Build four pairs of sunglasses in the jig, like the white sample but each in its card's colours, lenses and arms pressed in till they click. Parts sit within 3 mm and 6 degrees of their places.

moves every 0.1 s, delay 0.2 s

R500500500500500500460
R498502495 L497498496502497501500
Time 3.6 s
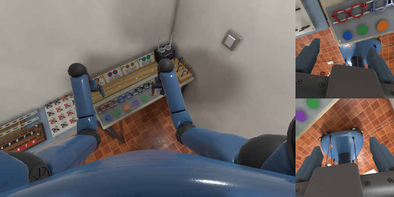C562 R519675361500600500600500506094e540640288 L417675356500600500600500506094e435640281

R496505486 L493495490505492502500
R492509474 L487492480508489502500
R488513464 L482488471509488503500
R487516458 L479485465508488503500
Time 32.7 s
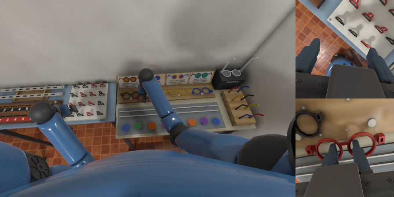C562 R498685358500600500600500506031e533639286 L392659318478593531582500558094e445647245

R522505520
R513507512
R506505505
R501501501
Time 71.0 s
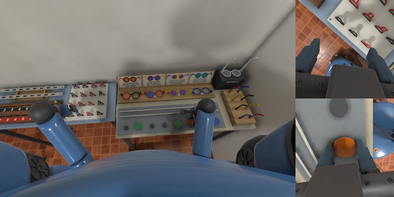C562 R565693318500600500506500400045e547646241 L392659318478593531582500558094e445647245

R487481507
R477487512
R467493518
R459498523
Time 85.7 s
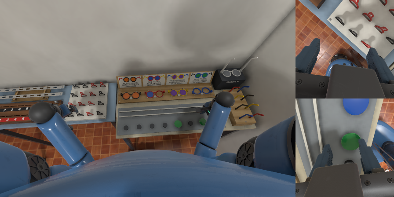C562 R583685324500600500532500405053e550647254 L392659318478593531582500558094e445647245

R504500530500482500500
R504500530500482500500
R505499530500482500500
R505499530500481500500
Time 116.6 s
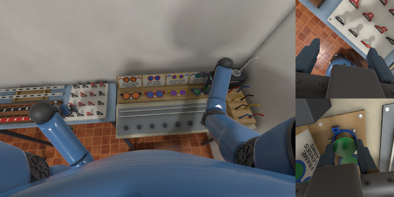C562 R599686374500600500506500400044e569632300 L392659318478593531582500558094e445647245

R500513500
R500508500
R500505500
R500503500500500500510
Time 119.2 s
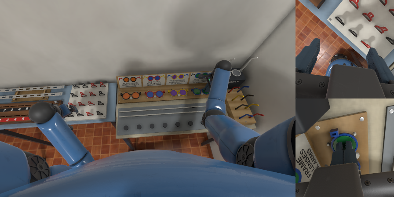C562 R599691374500600500506500400006e569632300 L392659318478593531582500558094e445647245

R500514499
R500518498
R500521498
hold
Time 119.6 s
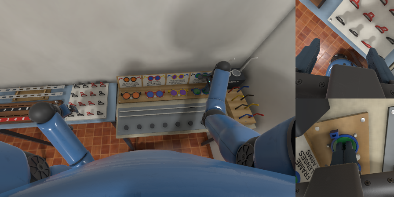C561 R600693375500600501506501400006e570632302 L392659319478593531582500558094e445647246

hold
L503499504
R500516498e499498497 L503494504e499496501
R500507498e499489497 L502486503e500487501
R500497498e499482498 L502479503e500480501
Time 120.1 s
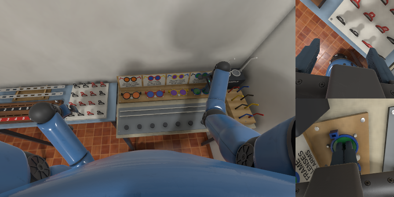C561 R600693376500600501506501400006e570632302 L393659319479593531582500558094e446647246

R500485499e499480498 L501476502e499478501
R500476499e500479499 L500476499e499479501
R499478498e500479499 L499480497e501479499
R499486499e500482500 L499487498e502482497
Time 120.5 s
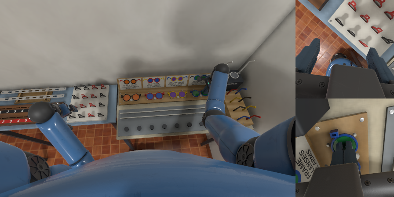C562 R599697373500600499506499400006e568632299 L392658318478593531582500558094e444647245

hold
hold
hold
hold
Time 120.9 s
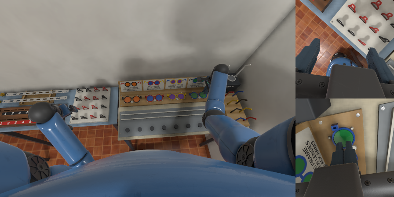C561 R599698374500600500506500400006e569632301 L392659318478593531582500558094e445647245

hold
R503498490501492499524
R507498481501484499500
R511498470501482499500 L500500500
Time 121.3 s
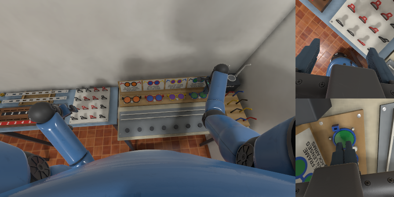C562 R599698374500600500506500400006e569632300 L392659318478593531582500558094e444647245

R515496461502482499500
R517496455502481499500
R517495453501481499500
R517495453500482499500
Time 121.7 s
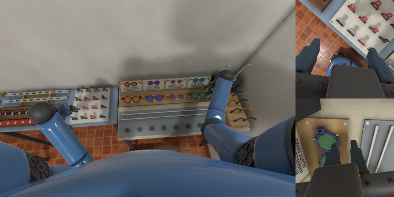C562 R603696361501600502532502405030e567638288 L392659318478593531582500558094e444647245

R517496453501482498500
R517496453501481498500
R517496453501481499500
R517496453500482499500
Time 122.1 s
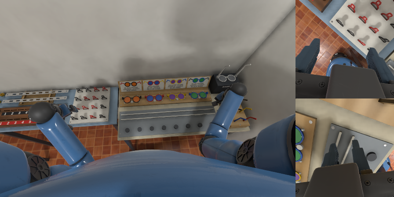C562 R611694341502600505557503418030e564644273 L392659318478593531582500558094e444647245

R517496453500482499500
R520495455501481498500
R523496458501481498500
R527497470501482499500
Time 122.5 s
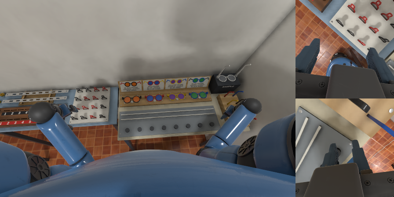C562 R618692320502600508578503437030e559646262 L392659318478593531582500558094e444647245

R531499484501482499500
R529500500500481498500
R522500514500481498500
R511499527501482498500
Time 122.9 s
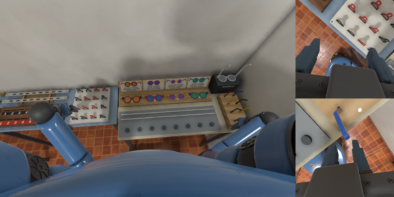C562 R630691306501599511592503462030e561646260 L392659318478593531582500558094e445647245

R502499534502482499500
R498499530502481499500
R498499522501483498500
R499500512501490499500
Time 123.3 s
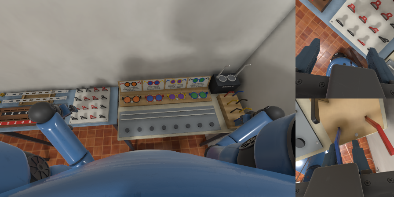C562 R635691316500599512599501490030e569644266 L392659318478593531582500558094e444647245

hold
hold
R499499499500500500500
R499499500500500500470
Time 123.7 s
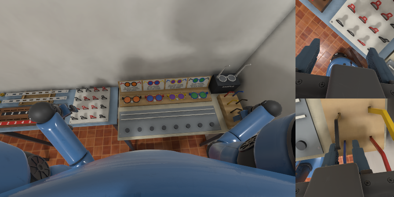C562 R635691322499599514600500506030e571643268 L392659318478593531582500558094e444647245

hold
R500500500
hold
hold
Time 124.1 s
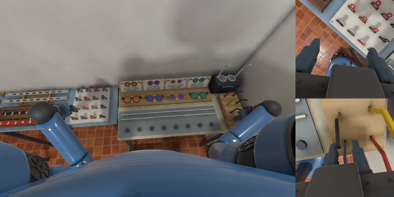C562 R635691322499599514600500506030e571643268 L392659318478593531582500558094e445647245

hold
R500499500
R500493499
R500485499
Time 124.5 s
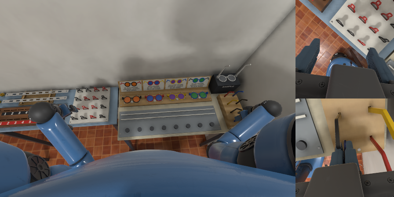C562 R635691322499599514600500506007e571643268 L392659318478593531582500558094e444647245

R500479499
R500477499
R500480499
R498484500
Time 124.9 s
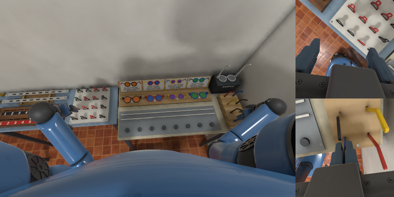C562 R635683322499599514600500506007e572643269 L392659318478593531582500558094e445647245

R488491500
R475497500
R462500503499500500500
R455500508
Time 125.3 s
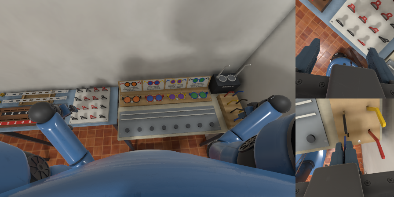C562 R631678322499599514600500506007e571643269 L392659318478593531582500558094e444647245

R452500513
R452500517
R452500519
R453500520499500501500
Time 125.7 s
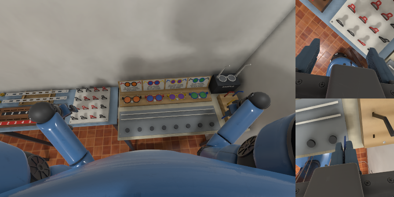C562 R612678326500599513600499506007e561646264 L392659318478593531582500558094e445647245

R452500520
R452500520
R452499519
R452499519
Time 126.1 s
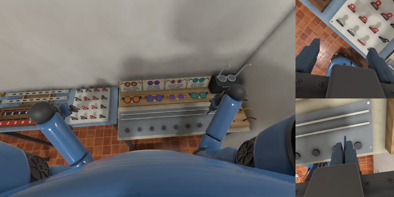C562 R590678335500599511600500506007e555646262 L392659318478593531582500558094e444647245

R452500520
R452500520
R452500520499500501500
R452500520
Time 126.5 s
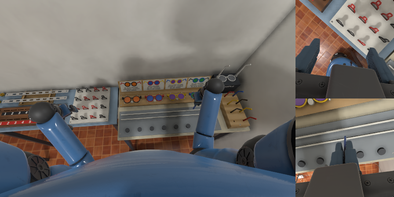C562 R569678344500599511600499506007e553646263 L392659318478593531582500558094e445647245

R452500520
R453499521
R458499523
R464500526499499500500
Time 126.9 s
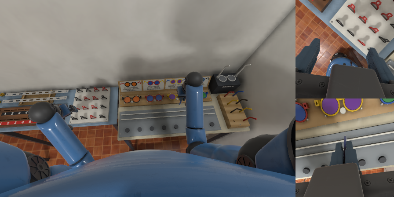C562 R548678352500599510600500506007e550646269 L392659318478593531582500558094e444647245

R477500533
R489499538
R496499533
R499499523
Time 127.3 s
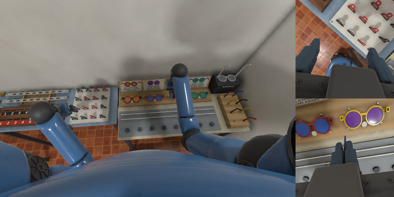C562 R535678365500600509600499507007e546642282 L392659318478593531582500558094e445647245

R500499512
hold
hold
hold
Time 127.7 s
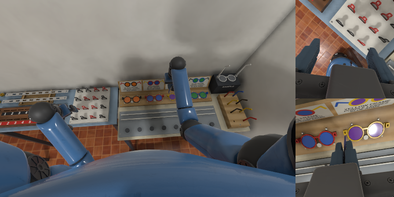C562 R534678374500600509600500507007e545639291 L392659318478593531582500558094e444647245

R500508501
R499517502
R499517501
R500512500
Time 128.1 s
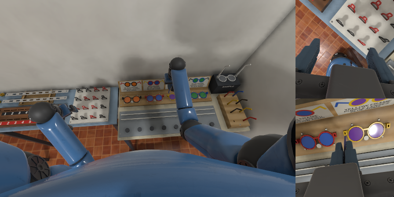C562 R534681374500600509600500507007e545639291 L392659318478593531582500558094e445647245

R500507499
hold
hold
hold
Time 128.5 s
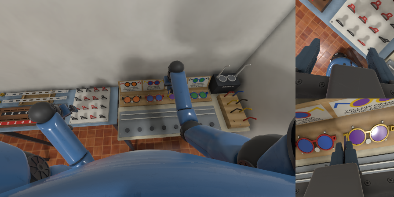C562 R534685374500600510600500507007e545639290 L392659318478593531582500558094e445647245

R501500500
R501501500
R501504500
R500505500
R500503500
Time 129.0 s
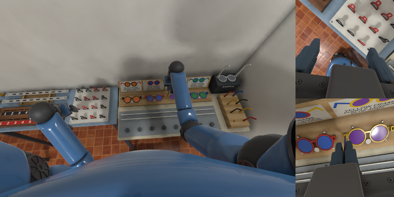C562 R534686374500600509600500507007e545639290 L392659318478593531582500558094e445647245

R500501500
hold
hold
R500504500
R500507500
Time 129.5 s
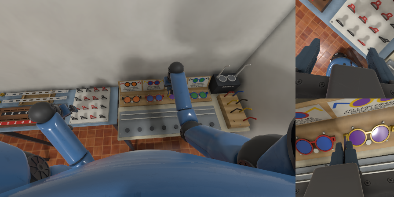C562 R534687374500600510600500507007e545639290 L392659318478593531582500558094e445647245

R500508499
R500510499
hold
hold
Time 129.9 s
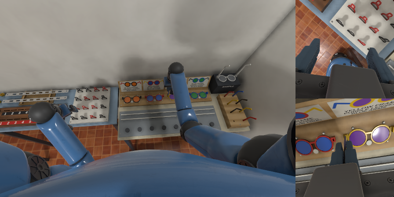C561 R534688375500600510600500507007e545639291 L392659318478593531582500558094e445647245

hold
R501505500
R501500500499500501510
R501500500499500500507
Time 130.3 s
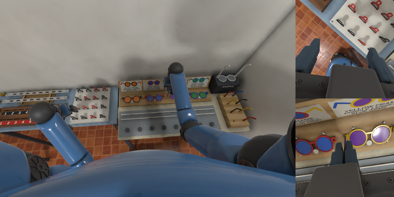C561 R534688375500600510600499507007e545639291 L392659318478593531582500558094e445647245

R500500500500500500500
hold
R500499499
hold
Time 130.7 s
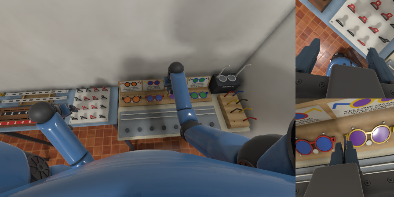C562 R534688374499600509600500507016e545639290 L392659318478593531582500558094e444647245

R501500498
R501500490
R502500479
R504499466501500500500
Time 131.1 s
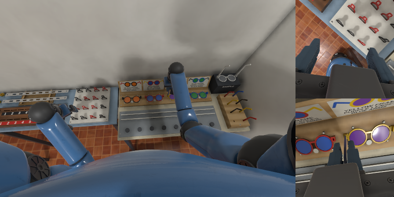C562 R534688374499600509600500507014e545639290 L392659318478593531582500558094e445647245

R509500457501500500515
R522501458
R535501466
R543502471
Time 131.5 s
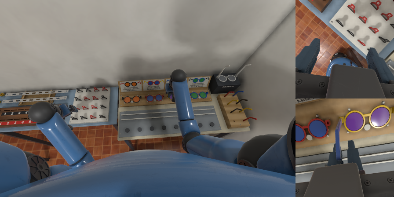C562 R537688360499599510600500507014e547644276 L392659318478593531582500558094e445647245

R547502473500500500500
R548502473
R548502472
R547502472
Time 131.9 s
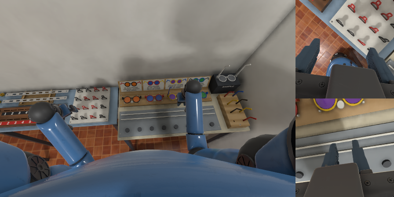C562 R554688346499599511600501507029e551647262 L392659318478593531582500558094e444647245

R548502473
R549502473501500499500
R549502473
R548502473
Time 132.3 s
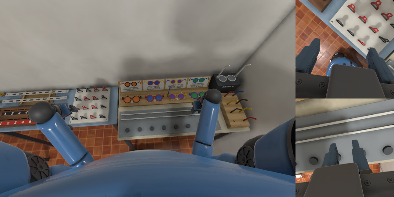C562 R575689334498599511600501507029e550647254 L392659318478593531582500558094e445647245

R548502473
R549502473
R549502473
R550502474
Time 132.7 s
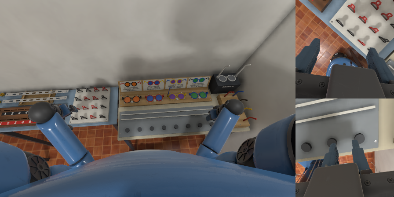C562 R596690321499599512600501507029e549647252 L392659318478593531582500558094e444647245

R551502477500500499500
R553501482
R555501488
R556500495500501500500
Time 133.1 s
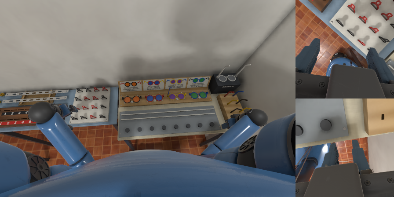C562 R617691310499599512600500507029e554647257 L392659318478593531582500558094e445647245

R554500500
R546499506500500499500
R534499513
R518499525
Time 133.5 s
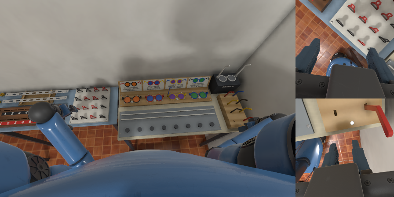C562 R641691306498599513600501506029e571644264 L392659318478593531582500558094e444647245

R505499535501500499500
R499499534
R498499525
R499499513
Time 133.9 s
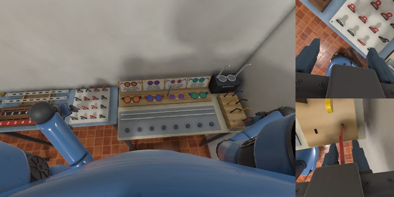C562 R650691316499599513600500506029e581640270 L392659318478593531582500558094e444647245

R500500503
hold
hold
R500500500500500500470
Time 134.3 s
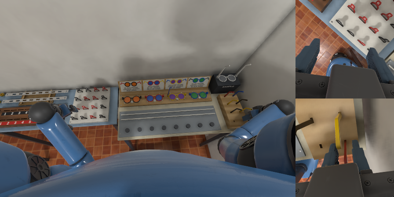C562 R650691323500599513600500506029e582639273 L392659318478593531582500558094e444647245

hold
hold
hold
R500499500
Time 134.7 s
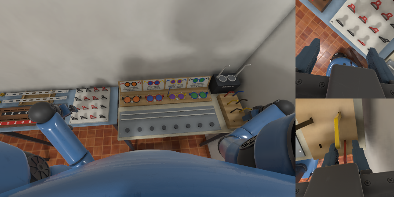C562 R650691323500599513600500506029e582639273 L392659318478593531582500558094e445647245

hold
hold
hold
R500499500
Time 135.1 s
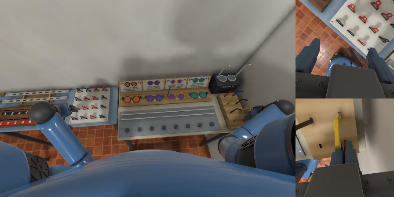C562 R650691323499599513600500506007e582639273 L392659318478593531582500558094e444647245

R500493500
R500485499
R500479499
R500477499
R500479499
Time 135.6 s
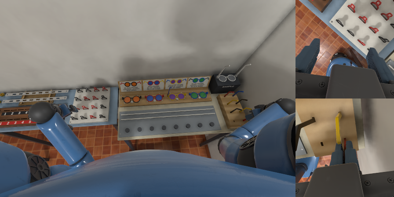C562 R650687323500599514600500506007e582639273 L392659318478593531582500558094e444647245

R498484499
R487492499
R473498498
R459500497
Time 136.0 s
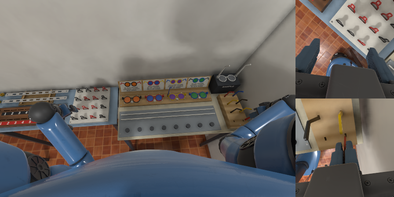C562 R649679323500599514600499506007e583638274 L392659318478593531582500558094e444647245

R450500497
R445500498
R445500501
R446500505499500501500
